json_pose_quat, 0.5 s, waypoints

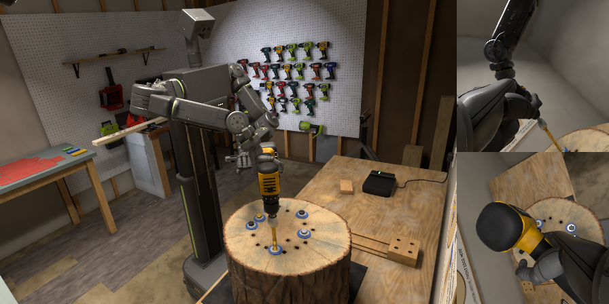R 680 -235 1178, 83 43 -37, -18 -41 -89, 7, tips 28 27 94, 20 57 85, 4 37 75, -8 29 69, -25 42 67. L 514 -230 1121, 55 -61 -57, -38 42 -82, 0, tips 29 -55 86, 17 -35 54, 5 -34 54, -8 -32 49, -18 -31 46. Base. Camera 1113 -817 1566, -69 61 -38, 70 71 -12
{"right": {"position": [0.680, -0.235, 1.178], "rotation": [0.435, -0.761, 0.323, -0.358], "gripper": 0.007, "thumb": [0.028, 0.027, 0.094], "index": [0.020, 0.057, 0.085], "middle": [0.004, 0.037, 0.075], "ring": [-0.008, 0.029, 0.069], "little": [-0.025, 0.042, 0.067]}, "left": {"position": [0.514, -0.230, 1.121], "rotation": [0.166, -0.317, 0.827, -0.434], "gripper": 0.000, "thumb": [0.029, -0.055, 0.086], "index": [0.017, -0.035, 0.054], "middle": [0.005, -0.034, 0.054], "ring": [-0.008, -0.032, 0.049], "little": [-0.018, -0.031, 0.046]}, "base": [0.000, 0.000, 0.000]}

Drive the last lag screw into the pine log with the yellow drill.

{"right": {"position": [0.677, -0.237, 1.171], "rotation": [0.431, -0.767, 0.326, -0.347], "gripper": 0.000, "thumb": [0.026, 0.068, 0.074], "index": [0.015, 0.038, 0.042], "middle": [0.002, 0.037, 0.042], "ring": [-0.009, 0.034, 0.038], "little": [-0.018, 0.035, 0.037]}, "left": {"position": [0.514, -0.228, 1.115], "rotation": [0.164, -0.315, 0.829, -0.433], "ring": [-0.008, -0.032, 0.050], "little": [-0.018, -0.032, 0.045]}}
